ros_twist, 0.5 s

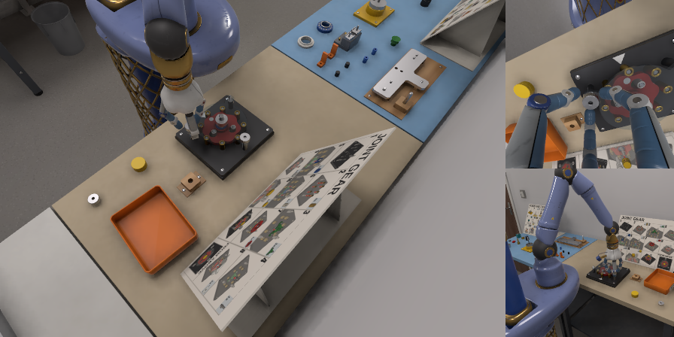R 334 -192 924, 0 -2 -100, 79 62 -1, 34, tips 0 -25 147, 22 12 146, -22 13 147. Base. Camera 736 -418 1517, -30 36 -88, 73 68 3

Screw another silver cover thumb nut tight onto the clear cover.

twist: {linear: {x: -0.001, y: 0.002, z: 0.000}, angular: {x: 0.00, y: 0.00, z: -0.11}}
gripper: {position: 0.020}
thumb: {thumb_x: 0.000, thumb_y: 0.018, thumb_z: 0.001}
index: {index_x: -0.008, index_y: -0.004, index_z: 0.000}
middle: {middle_x: 0.011, middle_y: -0.004, middle_z: 0.000}
cmd_vel: {linear: {x: 0.000, y: 0.000}, angular: {z: 0.000}}
